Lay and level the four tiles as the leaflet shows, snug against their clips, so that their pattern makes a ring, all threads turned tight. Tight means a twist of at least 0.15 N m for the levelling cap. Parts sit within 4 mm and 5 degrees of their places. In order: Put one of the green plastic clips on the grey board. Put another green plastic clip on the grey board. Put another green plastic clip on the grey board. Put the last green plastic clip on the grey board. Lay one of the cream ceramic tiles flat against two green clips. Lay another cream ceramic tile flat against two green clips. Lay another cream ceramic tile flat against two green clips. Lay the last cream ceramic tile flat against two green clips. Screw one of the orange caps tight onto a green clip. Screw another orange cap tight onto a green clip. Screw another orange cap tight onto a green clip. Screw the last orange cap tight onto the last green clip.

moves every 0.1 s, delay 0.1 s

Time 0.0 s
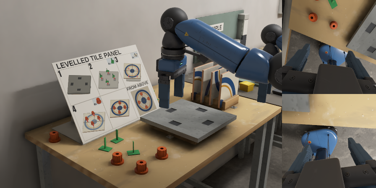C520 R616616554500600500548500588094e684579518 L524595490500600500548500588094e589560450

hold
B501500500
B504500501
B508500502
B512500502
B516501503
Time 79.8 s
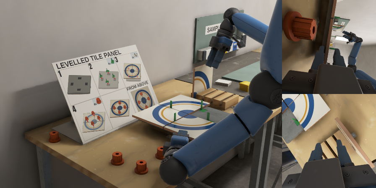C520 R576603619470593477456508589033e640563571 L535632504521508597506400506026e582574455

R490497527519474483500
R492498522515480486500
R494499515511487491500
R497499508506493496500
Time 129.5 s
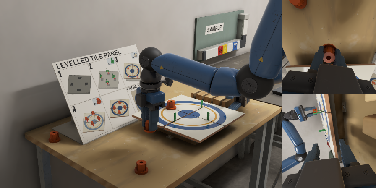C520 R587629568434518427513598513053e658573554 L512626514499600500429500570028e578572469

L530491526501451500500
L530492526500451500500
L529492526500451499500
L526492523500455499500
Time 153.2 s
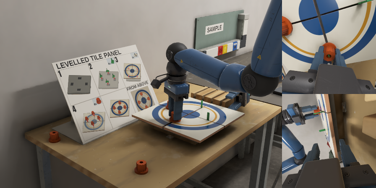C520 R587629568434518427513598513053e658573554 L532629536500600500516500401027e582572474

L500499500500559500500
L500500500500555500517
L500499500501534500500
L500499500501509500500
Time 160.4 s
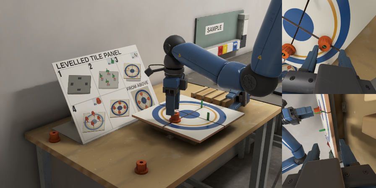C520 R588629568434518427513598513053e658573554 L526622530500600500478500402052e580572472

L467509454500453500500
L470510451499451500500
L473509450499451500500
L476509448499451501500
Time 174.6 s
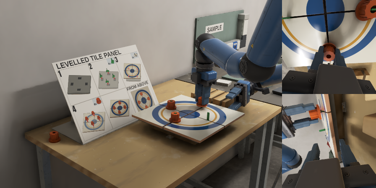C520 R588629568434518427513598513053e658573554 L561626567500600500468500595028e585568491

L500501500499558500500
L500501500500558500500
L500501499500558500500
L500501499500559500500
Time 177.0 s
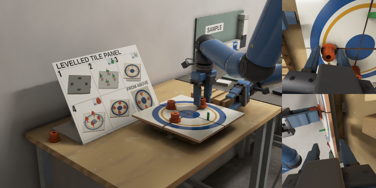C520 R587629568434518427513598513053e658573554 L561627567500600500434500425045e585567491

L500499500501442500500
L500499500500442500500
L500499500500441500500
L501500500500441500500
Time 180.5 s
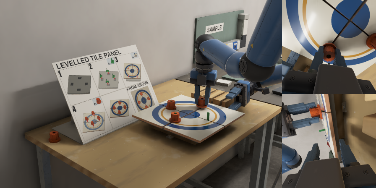C520 R587629568434518427513598513053e658573554 L561627567500600500416500554028e584567491

L500500500500558500500
L500500500500558500500
L500500500500558500500
L500500500500558500500
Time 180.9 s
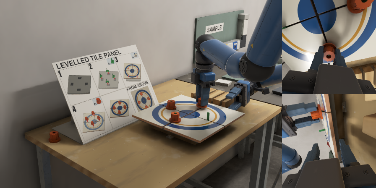C520 R587629568434518427513598513053e658573554 L561627567500600500489500599028e585567491

L500500500500559500500
L500500500500559500500
L500500500500558500500
L500500500500558500500
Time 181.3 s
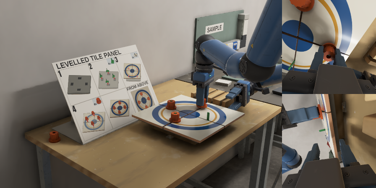C520 R587629568434518427513598513053e658573554 L561627567500600500571500571028e585567491

L500500500500558500500
L500500500500558500500
L500500500500559500500
L501500500500559500500
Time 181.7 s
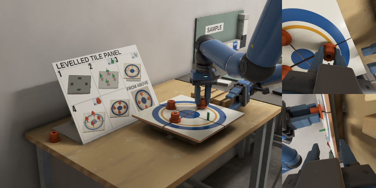C520 R587629568434518427513598513053e658573554 L561627567500600500599500489028e585568491

L501500499499558500500
L500500499499558500500
L500500500500558500500
L501500500500558500500
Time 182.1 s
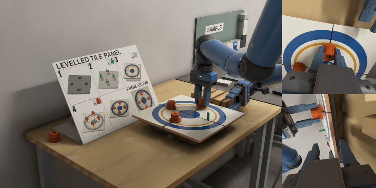C520 R587629568434518427513598513053e658573554 L561628567500600500554500416028e585567491

L501500500500558500500
L500501499500558500500
L500501499500558500500
L500500499499559500500
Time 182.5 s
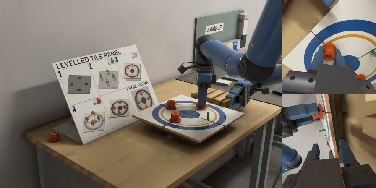C520 R587629568434518427513598513053e658573554 L561628567500600500469500405028e585568491

L500501500499559500500
L500501500500554500516
L500500499500535500500
L500500500500509500500
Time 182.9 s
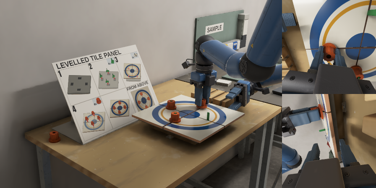C520 R588629568434518427513598513053e658573554 L561628567500600500412500452028e585567491

L500500500500478500500
L500500500500453500500
L500499500500443500500
L500499500500442500500
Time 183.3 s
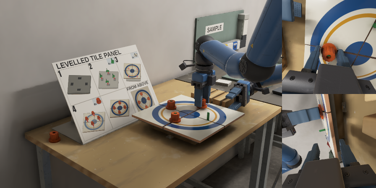C520 R587629568434518427513598513053e658573554 L561628567500600500453500412044e585567491

L500499500500442500500
L500500500500442500500
L500500500500441501500
L501500500500441501500
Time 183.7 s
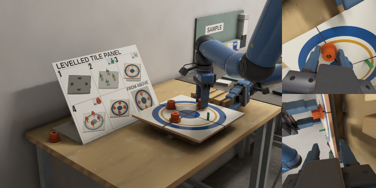C520 R587629568434518427513598513053e658573554 L561628567500600500539500408044e585567491

L501499500500442500500
L500499499500442500500
L499500500500442500500
L500500500500442500500
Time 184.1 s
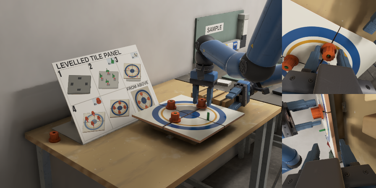C520 R588629568434518427513598513053e658573554 L561628567500600500596500473044e585567491

L500500500500441500500
L500500500500441500500
L500500500500441500500
L500499500501442500500
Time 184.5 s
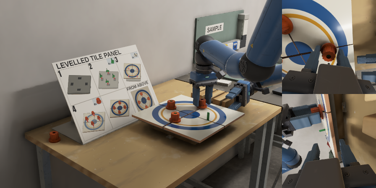C520 R587629568434518427513598513053e658573554 L561628567500600500581500559044e584567491

L500499500500442500500
L500500499500442500500
L501500500500442500500
L501500500500442500500
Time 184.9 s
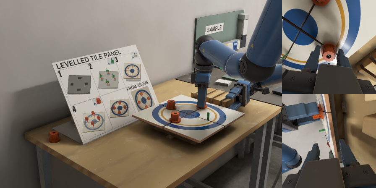C520 R587629568434518427513598513053e658573554 L561628567500600500505500600044e585567491

L500500500500442500500
L500500500500441500500
L500499500500441500500
L500499500500442501460
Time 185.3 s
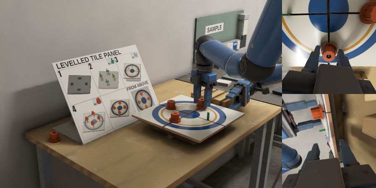C520 R587629568434518427513598513053e658573554 L561628567500600500425500566044e584567491

L500500500500442501460
L500500500500446500460
L500500499500466500500
L500500499500488500500
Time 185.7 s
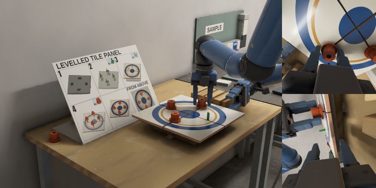C520 R587629568434518427513598513053e658573554 L561628567500600500400500499034e585567491

L500500500500498500466
hold
hold
hold
L500500500500525500500
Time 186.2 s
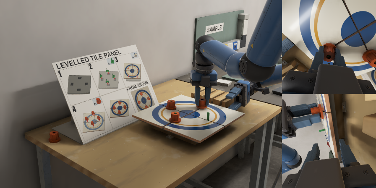C520 R587629568434518427513598513053e658573554 L561628567500600500400500497027e585567491

L500500500500550500500
L500500500500558500500
L501500500500558500500
L501500500500558500500
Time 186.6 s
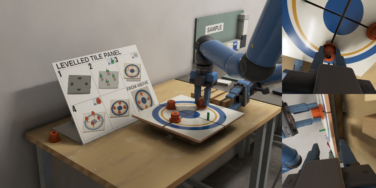C520 R587629568434518427513598513053e658573554 L561628567499600500430500571027e585567491

L501500499500559499500
L501500499500559499500
L501500499499558500500
L501500499499558500500
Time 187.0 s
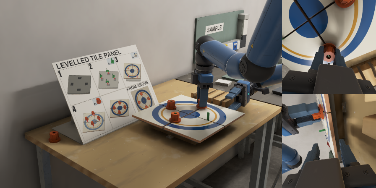C520 R587629568434518427513598513053e658573554 L561628567499600500512500599027e585568491

L501500499499558499500
L501500499499558499500
L501500499500559500500
L501500499500559500500
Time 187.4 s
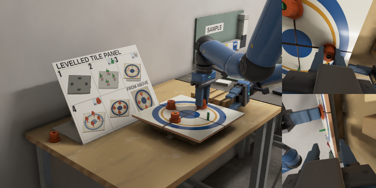C520 R587629568434518427513598513053e658573554 L561628567499600500585500553027e585568491

L500500499499558500500
L500500499499558500500
L500500499499558500500
L500500500500558500500
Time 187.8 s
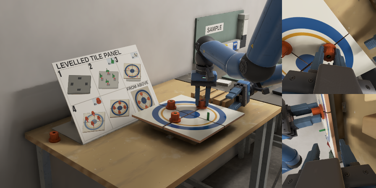C520 R588629568434518427513598513053e658573554 L561629567499600500594501467027e585568491

L500500500500558500500
L500500499500558500500
L500500499499559500500
L500500500499559500500
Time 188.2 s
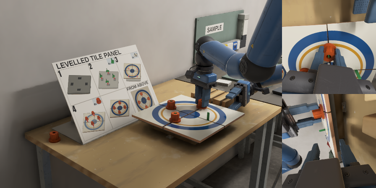C520 R588629568434518427513598513053e658573554 L561629567500600500533500406027e585568491

L500500500500558500500
L500500500500558500500
L500500499500558500500
L500500499500558500500
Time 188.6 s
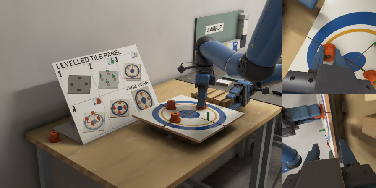C520 R587629568434518427513598513053e658573554 L561629567500600500448500415027e585567491

L500500500500555500517
L500500500500535500500
L500500500500509500500
L500500500500480500500
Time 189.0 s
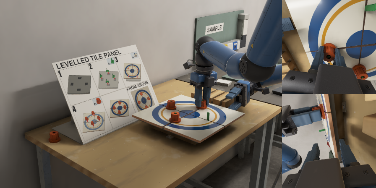C520 R587629568434518427513598513053e658573554 L561629567500600500412500452028e585567491

L500499500500458500500
L500499500500448500500
L500499500500447500500
L500500500500447500500
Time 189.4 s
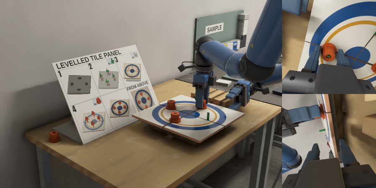C520 R587629568434518427513598513053e658573554 L561629567500600500466500406044e585567491

L500500500500447500500
L500499500500447500500
L500499500500446500500
L500500500500446500500
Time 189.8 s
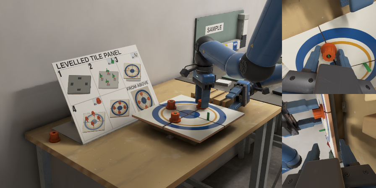C520 R587629568434518427513598513053e658573554 L561629567500600500546500411044e584567491

L501500500500447501500
L501500499500447500500
L500500499500447500500
L500500500500447500500
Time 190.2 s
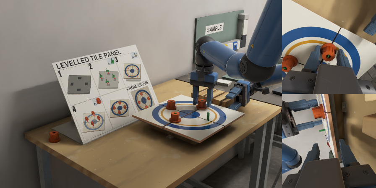C520 R588629568434518427513598513053e658573554 L561629567500600500596500472044e585568491

L500499500500447500500
L500499500500447500500
L500500500500447500500
L500500500500447500500
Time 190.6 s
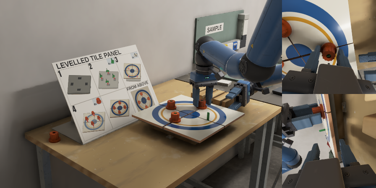C520 R587629568434518427513598513053e658573554 L561629567500600500586500551044e585567491

L500500500500446500500
L500500500500446500500
L500499500500447500491
L500499500500447500500
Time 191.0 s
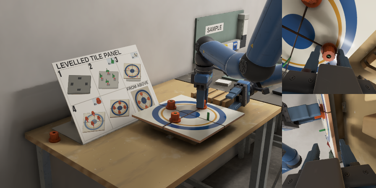C520 R587629568434518427513598513053e658573554 L561629567500600500521500598044e585567491

L500500500500450500500
L500500500500470500500
L500500500500490500491
hold
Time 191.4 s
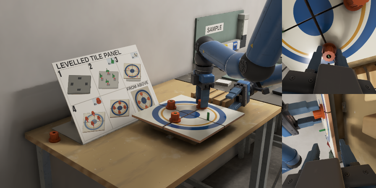C520 R587629568434518427513598513053e658573554 L561629567500600500474501596029e584567491

L500500499500500500491
hold
hold
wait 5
L501500499500524500500
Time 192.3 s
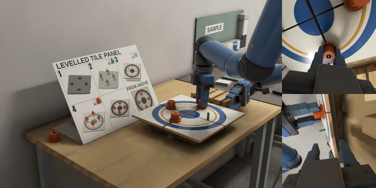C520 R587629568434518427513598513053e658573554 L561629567500600500474500596028e584567491

L501500499500547500500
L501500499500555500500
L500500499500556500500
L500500499500555500500
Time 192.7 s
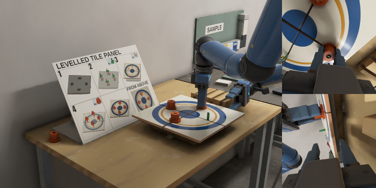C520 R587629568434518427513598513053e658573554 L561629567500600500549500587028e585568491

L501500499500555500500
L501499499499556500500
L501499499499556500500
L501499499500555500500
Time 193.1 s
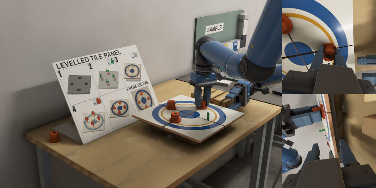C520 R587629568434518427513598513053e658573554 L561629567499600500598501520028e585568491

L501499499500556499500
L501499499499556500500
L501499499499556500500
L501499501500556500500
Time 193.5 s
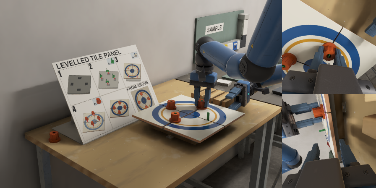C520 R587629568434518427513598513053e658573554 L561629567500600500580500440028e585568491

L501499500500556500500
L501499500500556500500
L501500500500557500500
L501500499500557500500
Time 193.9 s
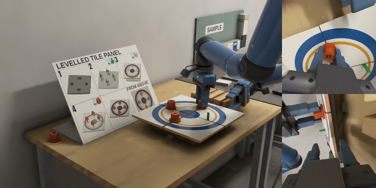C520 R588629568434518427513598513053e658573554 L561629567500600500507500400028e585568491

L500500499500556500500
L500500499499556499500
L500500499500553500500
L501499499500533500500
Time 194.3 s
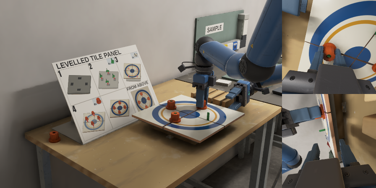C520 R587629568434518427513598513053e658573554 L561629567500600500431500427028e585568490

L501499499499512500500
hold
L500499500500500500491
hold
L500499500500502500500
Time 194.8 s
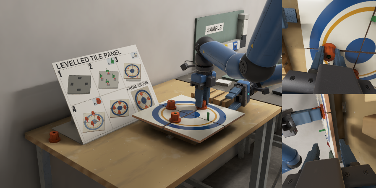C520 R587629568434518427513598513053e658573554 L561629567500600500424500435027e585568491

L500499500500512500500
L500499500500522500500
L500499500500517500500
L500499500500507500500
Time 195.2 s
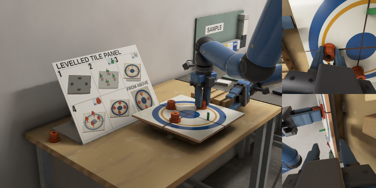C520 R587629568434518427513598513053e658573554 L561629567500600500413500451028e585568491

L500499500500503500491
hold
hold
hold
hold
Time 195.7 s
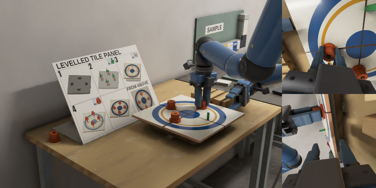C520 R587629568434518427513598513053e658573554 L561629567500600500412500452028e585568491

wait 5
R500487500 L500499500500501500524
R500475500 L500498500
R501472499 L500493500
R501474499 L500486499500500500500
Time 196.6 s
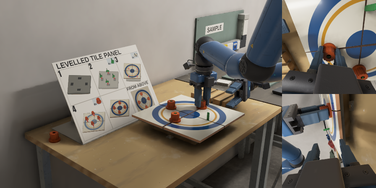C520 R588620568434519427513598514053e661574549 L561628567500600500412500453045e585567491

R500484499 L499482495500495500500
R500494500 L496480489500488500500
L489485476500473500500
L483492463500459500500
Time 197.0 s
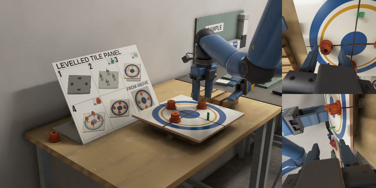C520 R588616568434518427513598513053e662574547 L558620562500600500425500434052e585569486

L480496455500451500500
L480497453500448500500
L480497453499447500500
L479497453499446500500
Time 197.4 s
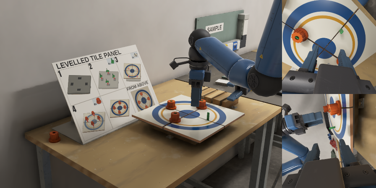C520 R588616568434518427513598513053e662574547 L549618541500600500493500400052e587573472

R500500500 L479497453500447500500
L480498453500447500497
L480498453499447500500
L479497453499447500500
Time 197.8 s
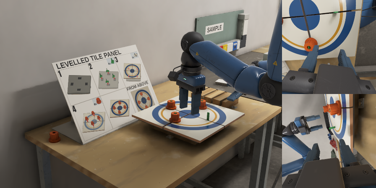C520 R588616568434518427513598513053e662574547 L540617520500600501568500427052e592574461

L479497453499447500500
L479497453499447500500
L479497453499446500500
L479498453499446500500
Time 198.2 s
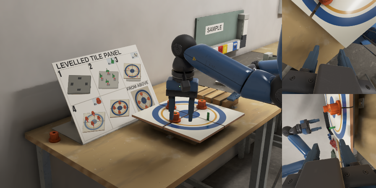C520 R588616568434518427513598513053e662574547 L531616499500600501600500500049e596575456

L478497454499447501500
L478497453499447500500
L479498453500447500500
L479498455500449500500
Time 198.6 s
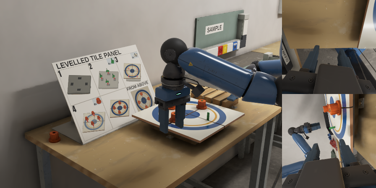C520 R588616568434518427513598513053e662574547 L522614479500600501568499574049e596575457

L483498464499460500500
L488498475499472500500
L494499488499486500500
L498500497499496501500
